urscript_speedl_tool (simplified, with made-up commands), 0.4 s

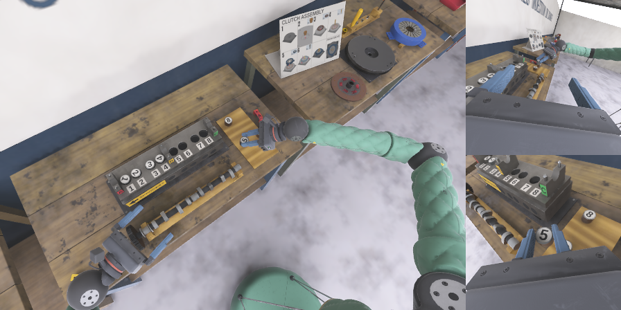R 118 854 441, -80 59 6, 8 0 100, 34. L -166 708 92, 63 7 77, 78 -3 -63, 110. Base. Camera 983, 7 91 40, 100 -8 0

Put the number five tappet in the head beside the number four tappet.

right: speedl(in_tool([0.180, -0.051, 0.140, 0.53, 0.00, -0.38]), a=5)
right: rq_move(197)
left: speedl(in_tool([0.000, 0.000, -0.001, 0.00, 0.00, 0.00]), a=5)
left: rq_move(0)
set_base([0.000, 0.000, 0.000])
